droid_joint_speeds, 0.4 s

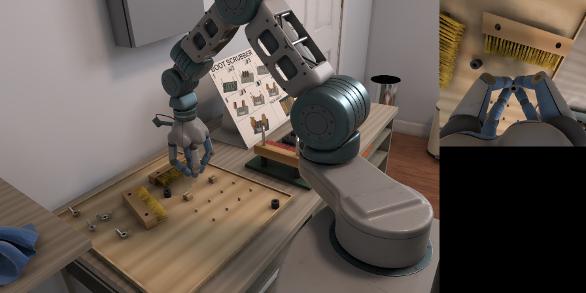R joints 35 -34 33 106 0 41 122, 585 -104 54, 0 -1 -100, -54 -84 0, 14, tips 0 -14 157, 17 0 157, 0 18 157, -16 0 156. Torso joints 579. Base. Camera -45 499 584, 58 -67 -47, -78 -62 -8

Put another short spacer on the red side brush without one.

[0.21, 0.03, -0.49, 0.20, 0.00, 0.29, -0.25, 1.00, 0.000, 0.006, -0.004, -0.011, 0.000, -0.005, 0.000, -0.011, -0.005, 0.009, 0.000, -0.004, 0.000, 0.000, 0.000, 0.000]
